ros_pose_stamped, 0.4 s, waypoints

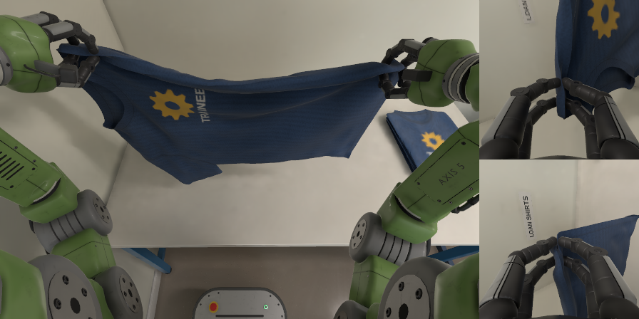R 497 -297 520, 87 0 -50, -50 0 -87, 0, tips 19 -9 146, 18 6 144, -18 10 146, -18 -10 146. L 492 276 561, 89 -17 -43, -38 25 -89, 0, tips 18 10 144, 18 -4 142, -18 -8 143, -18 9 144. Base. Head 0 56. Camera 104 0 787, 56 0 -83, 0 -100 0
right_pose: {position: {x: 0.4972, y: -0.2973, z: 0.5198}, orientation: {x: -0.614, y: 0.611, z: -0.352, w: 0.354}}
right_gripper: {position: 0.0000}
right_thumb: {thumb_x: 0.0186, thumb_y: -0.0093, thumb_z: 0.1456}
right_index: {index_x: 0.0184, index_y: 0.0063, index_z: 0.1442}
right_middle: {middle_x: -0.0184, middle_y: 0.0098, middle_z: 0.1458}
right_ring: {ring_x: -0.0184, ring_y: -0.0099, ring_z: 0.1458}
left_pose: {position: {x: 0.4922, y: 0.2755, z: 0.5607}, orientation: {x: -0.479, y: 0.697, z: -0.379, w: 0.377}}
left_gripper: {position: 0.0000}
left_thumb: {thumb_x: 0.0184, thumb_y: 0.0098, thumb_z: 0.1443}
left_index: {index_x: 0.0184, index_y: -0.0044, index_z: 0.1424}
left_middle: {middle_x: -0.0184, middle_y: -0.0075, middle_z: 0.1433}
left_ring: {ring_x: -0.0184, ring_y: 0.0088, ring_z: 0.1443}
base: {forward: 0.0000, left: 0.0000, turn_left: 0.000}
head: {pan: 0.001, tilt: 0.970}

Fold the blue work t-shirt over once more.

right_pose: {position: {x: 0.4787, y: -0.2973, z: 0.5124}, orientation: {x: -0.612, y: 0.610, z: -0.354, w: 0.357}}
right_thumb: {thumb_x: 0.0187, thumb_y: 0.0141, thumb_z: 0.1319}
right_index: {index_x: 0.0184, index_y: -0.0231, index_z: 0.1245}
right_middle: {middle_x: -0.0184, middle_y: -0.0245, middle_z: 0.1245}
right_ring: {ring_x: -0.0184, ring_y: 0.0242, ring_z: 0.1242}
left_pose: {position: {x: 0.4725, y: 0.2756, z: 0.5573}, orientation: {x: -0.477, y: 0.695, z: -0.381, w: 0.379}}
left_thumb: {thumb_x: 0.0183, thumb_y: -0.0104, thumb_z: 0.1331}
left_index: {index_x: 0.0184, index_y: 0.0209, index_z: 0.1273}
left_middle: {middle_x: -0.0184, middle_y: 0.0206, middle_z: 0.1263}
left_ring: {ring_x: -0.0184, ring_y: -0.0207, ring_z: 0.1264}
base: {forward: 0.0001, left: 0.0000, turn_left: 0.000}
head: {pan: -0.001, tilt: 0.970}
